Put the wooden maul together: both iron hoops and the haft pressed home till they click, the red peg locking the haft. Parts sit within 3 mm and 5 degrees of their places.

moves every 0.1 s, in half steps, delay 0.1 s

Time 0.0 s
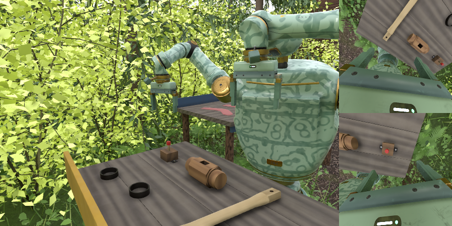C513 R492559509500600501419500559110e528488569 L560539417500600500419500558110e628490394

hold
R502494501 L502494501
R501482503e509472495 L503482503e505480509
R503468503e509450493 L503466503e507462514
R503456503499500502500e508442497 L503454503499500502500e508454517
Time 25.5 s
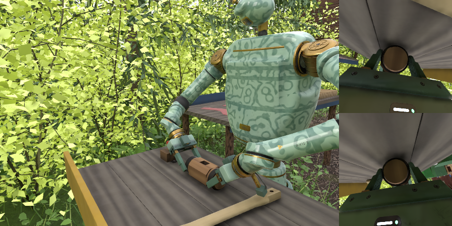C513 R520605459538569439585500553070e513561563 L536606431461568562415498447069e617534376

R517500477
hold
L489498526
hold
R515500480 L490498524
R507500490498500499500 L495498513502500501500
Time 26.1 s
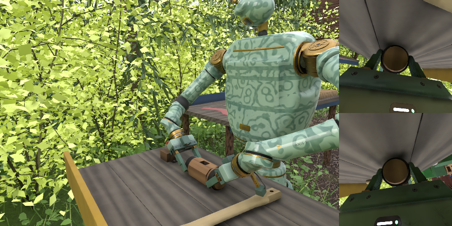C513 R520605459538569439585499553069e513561563 L536606432461568562415498448069e617534376

R500500500499500502500 L498498504
R499500502 L500498500
R499500502501500503519 L500498500500500500519
hold
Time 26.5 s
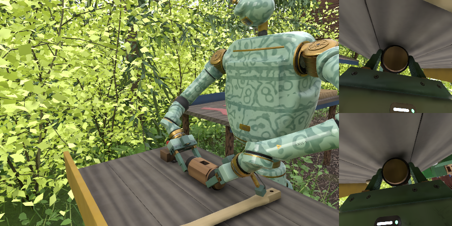C513 R520605459538570439585500553087e513561563 L536606432461568562415498448077e617534375

hold
hold
R499498502 L503498499
R495488507 L505490493
R493476512 L510478487500502500508
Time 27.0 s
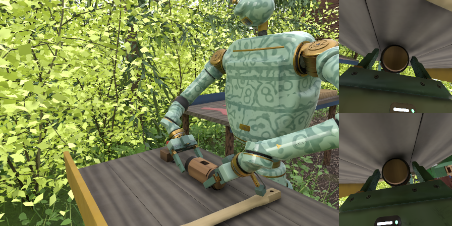C513 R520605459538570439585500553088e513560563 L536605432461568562415498448088e618533375

R487458520 L518464477500510500500
R485444526498498499500 L525460472500520500500
R486446522498496499500 L525466472500528500500
R489452515500494500500 L524476475500534500500
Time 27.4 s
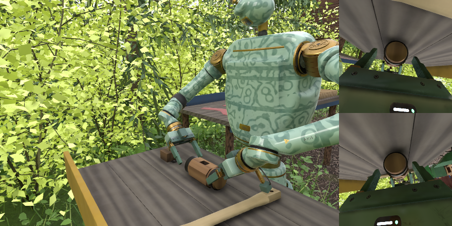C513 R517596463538570439585501553088e509555568 L540598426467568565410498457096e621529373

R492462509500494500500 L521486476498536499500
R493468506498494499500 L518492479498536499500
R495476502499494497500 L516500483498536499500
R496480500500494500500 L514504482496538498500
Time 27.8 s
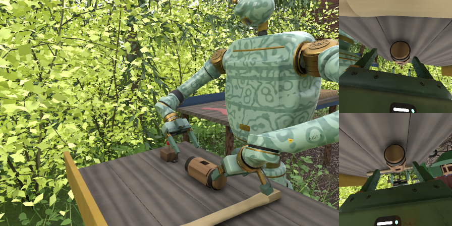C513 R515588465541569440582500557088e506551569 L544596421485569571402498482096e617529374

R497484497500494500500 L512504481496538498500
R498484495500494500500 L510504482496536498500
R498484495500494500500 L509506484496536498500
R498484495498494499500 L511504485496536500500
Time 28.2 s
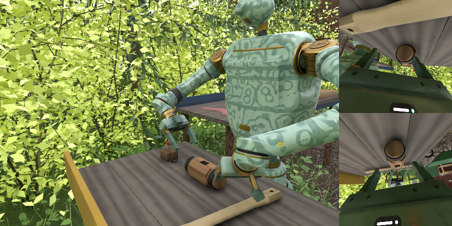C513 R514584464543569442580500560088e505549567 L547597417506570571401498510096e609529375

R498484495498494499500 L512502483496536500500
R498482495500494500500 L510502482496536500500
R499482497 L510502482497536501500
R497482497500496500500 L510502482498536499500
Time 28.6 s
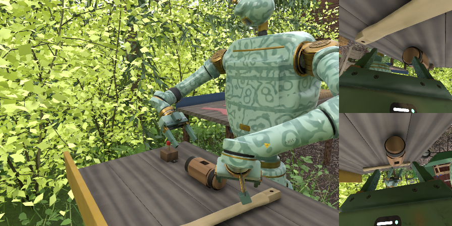C513 R513581463546569444577500564088e503548564 L549597414524572565407498537096e602529378

R499484497498494499500 L512504483498536499500
R496484498498494499500 L510504481498536499500
R496484498500494500500 L509502480501536498500
R499484497500494500500 L507500479501536498500
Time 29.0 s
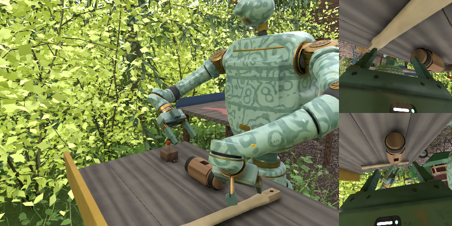C513 R512577463548568445575500567088e502546563 L551598409541572556420499560096e594529381

R499486497500494500500 L506500476501536498500
R497486497500496500500 L504498476502536496500
R497484497500496500500 L499496476502536494500
R497484497498494499500 L499492478502534494500
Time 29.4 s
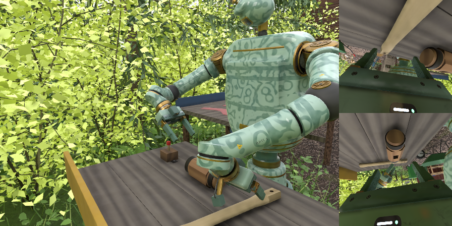C513 R512575462550569448572500570088e500544561 L552598404556570544440499580096e586529386

R499488497 L501494483502524496500
R501492498500498500500 L500496489499516497500
R501494498e502504494 L500496496498508499500
L501498498500504500500
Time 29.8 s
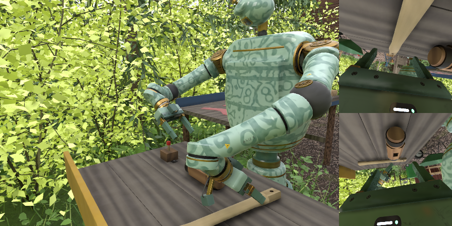C513 R511572461552568449570500571088e500544559 L551597401565568534454500589096e581529388

hold
hold
L500498500
hold
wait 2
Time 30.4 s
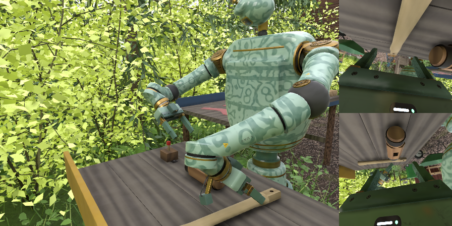C513 R511572461552568449570500571088e500544559 L551597400565568534454499589096e581529388

L501510503
L501524503
L501538503
L503544503
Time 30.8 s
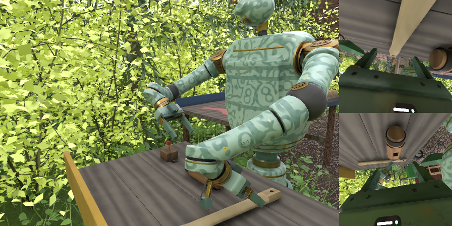C513 R511572461552568449570500571088e500544559 L551602401565568534454499589096e580532391

L505538504
L505528504
L504520502497500501500
L502512501
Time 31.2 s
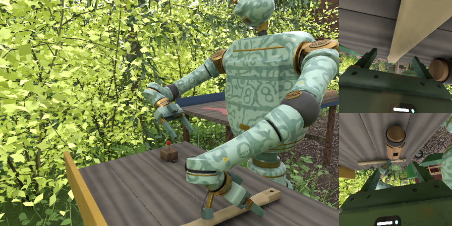C513 R511572461552568449570500571088e500544559 L552609401565568533454500589096e580536393

hold
L500500500
L500500500500500500460
L500500500500500500460
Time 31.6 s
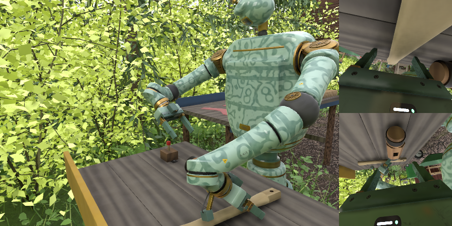C513 R511572461552568449570500571088e500544559 L552609401565569533454500589088e579537394

L502500501500500500460
L502498501500500500460
L500498500500500500460
L500498500500500500490
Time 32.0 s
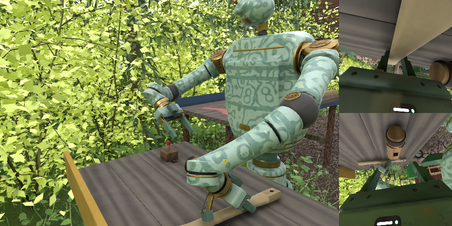C513 R511572461552568449570500571088e500544559 L552609401565569533454500589032e579537394

L500498500500500500490
L502498501500500500490
hold
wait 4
L497490503498500504500
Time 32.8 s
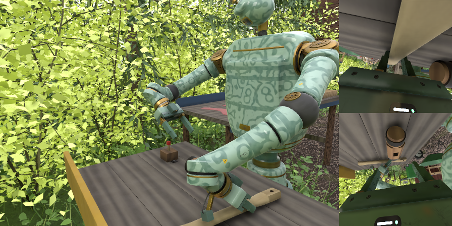C513 R511572461552568449570500571088e500544559 L552609401565568533454500589032e579537394

L492476508497500507500
L486458518493500517500
L479442528487502525500
L477438534485502530500
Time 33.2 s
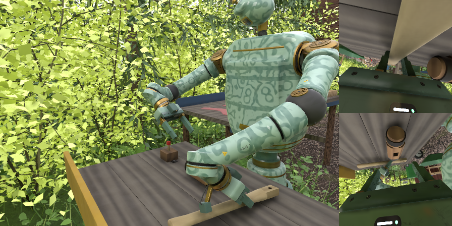C513 R511572461552568449570500571088e500544559 L550603404559575529455500589032e585530387

L475440537486500533500
L475442539486500533500
L476446540484500532500
L481450540484500532500
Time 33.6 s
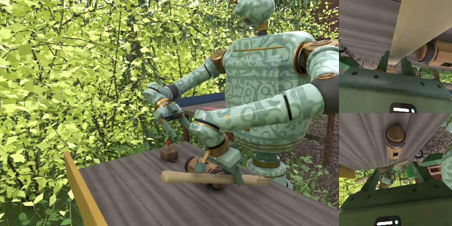C513 R511572461552568449570500571088e500544559 L544591412538590519456500590032e591522380

L484452539485500535500
L484454537486502533500
L485456539484502532500
L485458539484500532500
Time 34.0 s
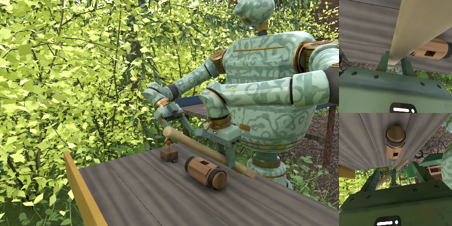C513 R511572461552568449570500571088e500544559 L541581420514599507456500590032e594517378

L485458539483500534500
L486458538485500535500
L486456538485502535500
L484456539484502532500
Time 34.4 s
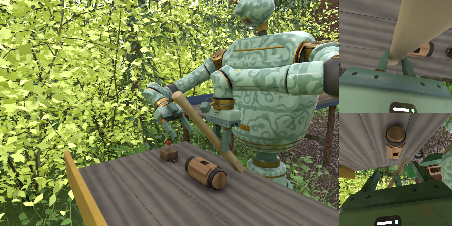C513 R511572461552568449570500571088e500544559 L537572428488599495456499590032e592513378

L482458538484500532500
L482462538483500534500
L482464536483502534500
L479466534484502532500e459492526
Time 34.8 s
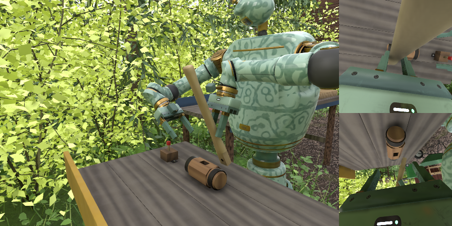C513 R511572461552568449570500571088e500544559 L533563437464591483457500590032e585509382

L477472534486502533500e459498530
L479480530487500531500
L483488525486500527500
L488498517490500518500
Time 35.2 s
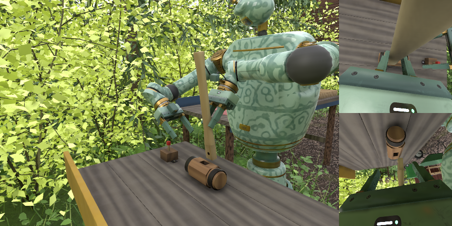C513 R511572461552568449570500571088e500544559 L528558443443578473457500590032e576508389

L494506508496502509500
L498508504
L502506501499500502500
hold
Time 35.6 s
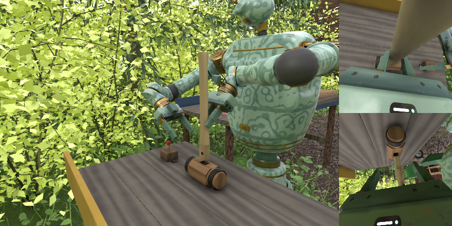C513 R511572461552568449570500571088e500544559 L527560445438573471458500591032e574510390

hold
L502500501
hold
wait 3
R499500508503498503460 L502502501
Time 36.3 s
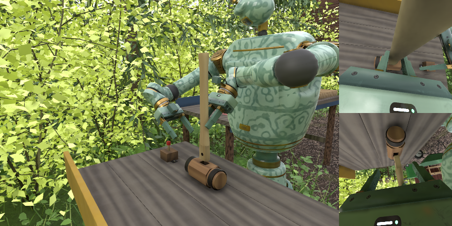C513 R511572461552568449570500571088e500544559 L527560445438573471458500591032e574510390

R494502519506496507460 L500504500
R487506531511496511470 L500508500
R483510540513494514500 L500512500
R483510545515494515500 L502516501
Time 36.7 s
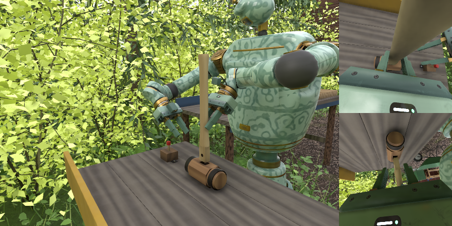C513 R509573466549574454568501573044e499541562 L527562445438573471458500591032e574512390

R484510543515494515500 L502516501
R483508540513494514500 L501518503
R483508540513494514500 L502522501
R481508544514494517500 L500528500
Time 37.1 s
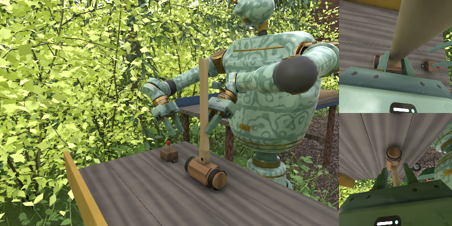C513 R505575475542583464565500576044e497536566 L527566445438573471458500591032e574515391

R480508546516494518500 L500534500
R480508548516494518500 L502534501
R480510548514494519500 L502534501
R481508544514494519500 L502528501
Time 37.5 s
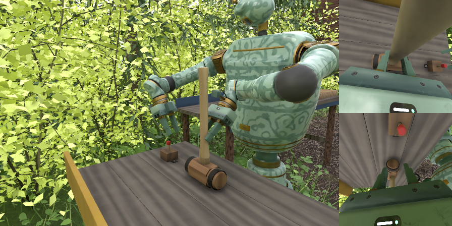C513 R501578485531592475561500579044e497532571 L527573445438573471458500591032e575521391

R479508543514494517500 L502524501
R479508543513494516500e502494516 L502520501
R482506542513494516500 L502518501
R487506531510496513500 L502516501
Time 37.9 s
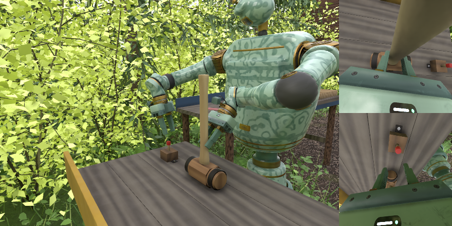C513 R496579495520597485558500582044e497530574 L527578445437572471458500591032e576524391

R490504519507496509500 L502520501
R493502512 L502520501502500496500
hold
R497500501502500501500
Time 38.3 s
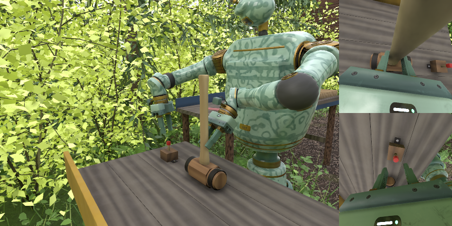C513 R494580499514598490556500583044e497529576 L527578445436571471458500591033e576524391

R498500499
hold
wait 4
R496500498
hold
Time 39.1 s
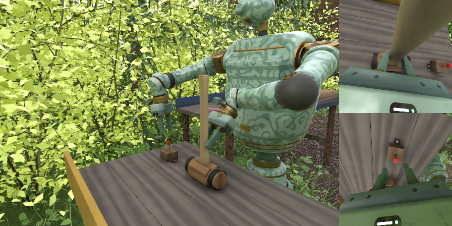C513 R494580499514599491556500583044e497529576 L527578445436571471458500591032e576524391

R496500498
hold
hold
R502512501 L500516500
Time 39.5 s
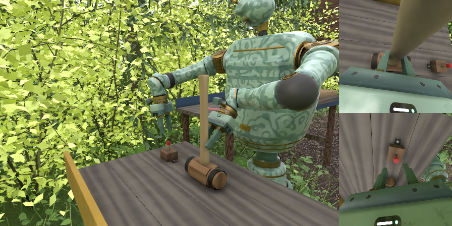C513 R494580499514599491556500583044e497529575 L527578445436571471458500591032e576524391

R504526502 L496510498502498494500
R504542502 L490504493507492490500
R506552502 L481500488511488485500
R506550501 L477500482512484481500
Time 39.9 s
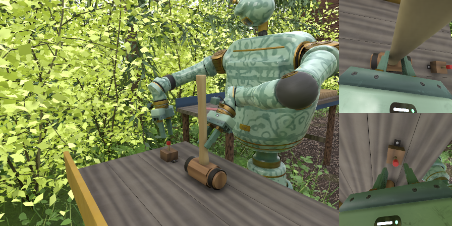C513 R495589499514599491556500583044e498533576 L525578444442576471454499589033e576522391

R504538500 L477502477515482480500
R503524499 L477504473518480479500
R503514499498500499460 L478506471518480477500
R501506498500500500460 L480508470520480478500
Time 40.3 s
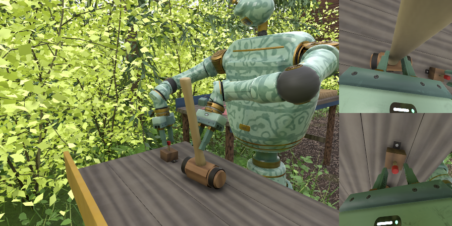C513 R496595499515598490556500583036e500536576 L519578439459588475442497582033e576519390

R500502500500500500464 L480510470519480480500
L483512469521480481500
L486514468521480481500
R501498498 L489514469520480483500
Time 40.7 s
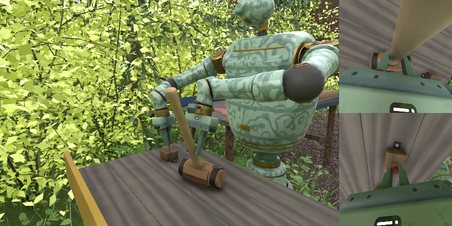C513 R495595499515598490556500583017e500536576 L515580432477596486430494572032e578519388

R501494498 L491516470522480483500
R502482501 L491518470522480483500
R502468501 L493518471522482485500
R500450500 L495516470518482488500
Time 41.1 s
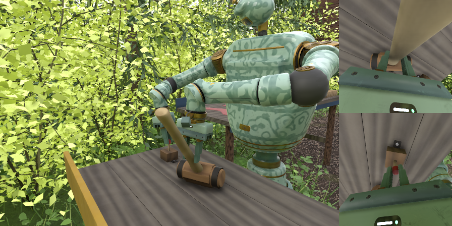C513 R496591499514598490556500583017e499535576 L513584426491600502420492560032e580522387

R501434498 L497514471518480488500
R505428487500498500500 L500514470520478489500
R512432472500494500500e484474471 L503518468523478488500
R521448446500488500500 L503520468524480489500
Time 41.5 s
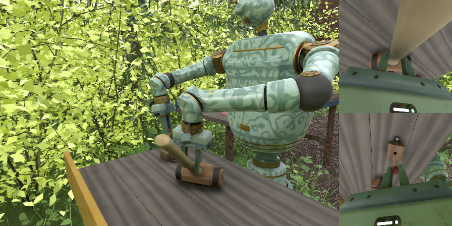C513 R497577496514598490554500584017e496528573 L513588419499598519411490545032e582525386

R529464423500484500500 L504520469524480489500
R535476408500482500500 L508522471525480491500
R537484403500482500500 L509522473525480491500
R538488401498480499500e502504394 L511522479523480492500
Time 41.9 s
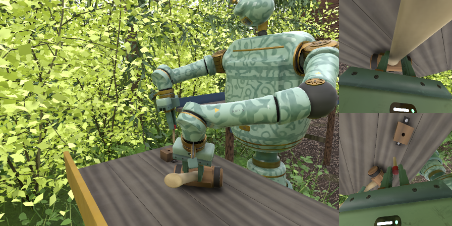C513 R503571478515599493543500590017e492525553 L514594413501592540405489530032e585529386

R541492400498480499500e511506394 L512520481523482492500
R541496400498480499500e520504393 L512522481524482495500
R539496399497480501500e528500394 L514524482524482495500
R539498399497480501500e535500398 L516524483524480495500
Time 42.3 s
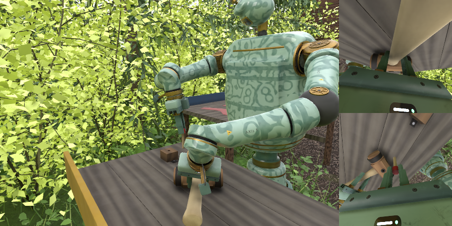C513 R511570456517598495529499596017e496525530 L517599410498582557402488515032e588535387

R537500403498480499500e541494398 L517524486523482497500
R535502413498482499500e546496409 L514522488520484498500
R530502424497484501500e546496422 L512516492517486496500
R521506450497490501500e535502448 L506508496510492498500
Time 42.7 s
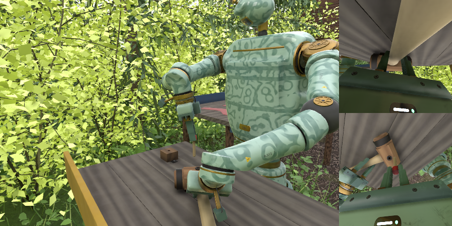C513 R519570436518598498515499599017e506524509 L520604407491571570401488500032e590540388

R511508474497496501500 L503502499503496499500
R502512490498498499500 L502500501
R502514496
R501512498
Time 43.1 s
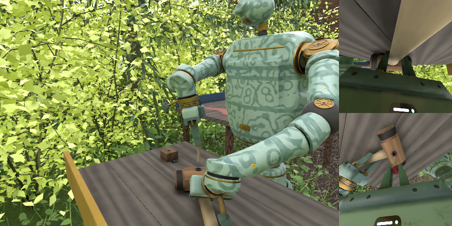C513 R520572432518598497513500599017e510525506 L520604407490570570401487499032e591541388

R500508500
hold
hold
hold
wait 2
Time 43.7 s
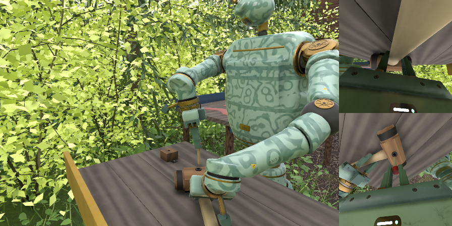C513 R520573432518598497513500599017e510526506 L520604407490570571401487499032e591541388

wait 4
R501500503
R503500503
hold
hold
hold
R500498500
hold
hold
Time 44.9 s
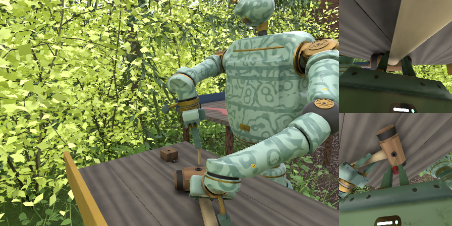C513 R520573433518598497513500599017e510526506 L520604407490570571401487499032e591541388

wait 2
R500502500502500501500
R498506499
R498512499501500503500
R498516499501498503500
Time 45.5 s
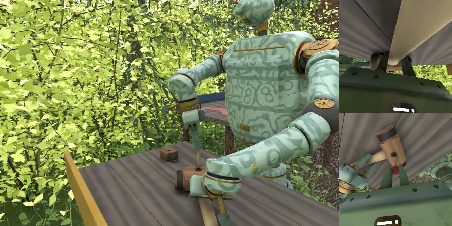C513 R520575432517599498513499599017e510526505 L520604407490570571401487499032e591541388

R500516500502498501500
R500516500
R500520500
R499524502
